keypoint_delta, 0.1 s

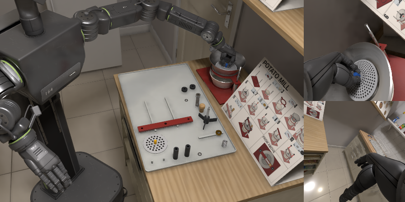R -253 694 430, 0 100 0, 84 0 -54, 81, tips 13 -10 103, 18 89 104, 3 90 105, -11 90 102, -24 88 86. L 360 889 1147, 3 100 -1, -100 3 2, 4, tips 12 -29 104, 20 -45 105, 5 -47 106, -9 -36 47, -18 -35 42. Base. Camera 1012, 0 70 71, 100 0 0

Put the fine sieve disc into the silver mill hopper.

R500500500500500500500500500 L500506500505500500496500500t502490497i498506498m500506497r500500500l500500500 B500500500
